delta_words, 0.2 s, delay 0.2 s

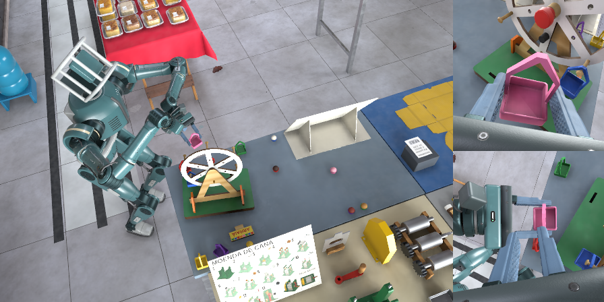R -311 1245 1101, 25 84 49, 75 16 -65, 22. L -275 1377 1131, 54 55 -64, -80 8 -60, 52. Base. Camera 1631, -7 79 61, 100 9 0

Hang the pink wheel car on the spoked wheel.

R down 1 L right 45 down 90 near 40 tipnear 6 cw 19 tipleft 1 close 4 B500500500
